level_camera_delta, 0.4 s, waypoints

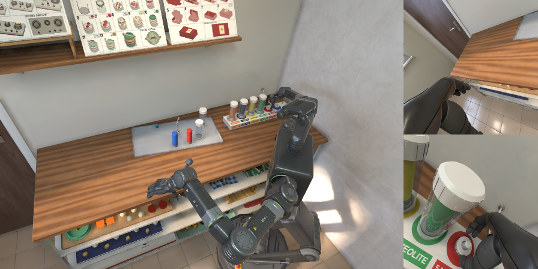R 601 1165 1644, 0 100 0, -43 0 90, 44, tips 15 17 124, 24 75 125, 6 76 125, -10 43 57, -22 41 52. L -125 954 630, 0 100 0, 95 0 -31, 96, tips 15 12 123, 21 -106 124, 4 -106 125, -13 -107 122, -28 -104 102. Base. Camera 2064, 3 68 74, 100 -4 0

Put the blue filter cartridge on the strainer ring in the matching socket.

R461349478500497501509t500497500i499504500m500505500r500497508l501498507 L500500500500500500500 B500500500
